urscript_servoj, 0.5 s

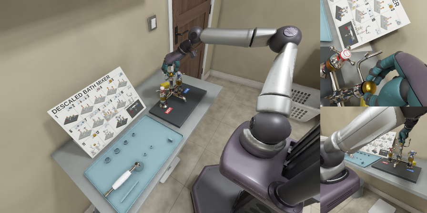R joints 72 57 88 89 -40 51 -38, 585 -110 1030, 13 -6 -99, 70 71 5, 19, tips 15 30 124, 24 63 126, 6 65 124, -10 40 61, -21 39 56. Torso joints 632. Base. Camera 121 470 1504, 50 -50 -71, -76 -65 -9
servoj([1.2628, 0.9929, 1.5331, 1.5477, -0.7040, 0.8930, -0.6688])
rq_move(205)
set_thumb([0.015, 0.030, 0.124])
set_index([0.024, 0.063, 0.126])
set_middle([0.006, 0.065, 0.124])
set_ring([-0.010, 0.040, 0.061])
set_little([-0.021, 0.039, 0.056])
set_torso([0.632])
set_base([0.000, 0.000, 0.0000])

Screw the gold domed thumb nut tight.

servoj([0.8959, 0.4104, 0.9170, 1.7374, -0.9171, 0.6007, 0.6463])
rq_move(248)
set_thumb([0.018, 0.048, 0.119])
set_index([0.023, 0.053, 0.123])
set_middle([0.005, 0.059, 0.122])
set_ring([-0.010, 0.041, 0.057])
set_little([-0.021, 0.040, 0.052])
set_base([0.000, 0.000, 0.0004])
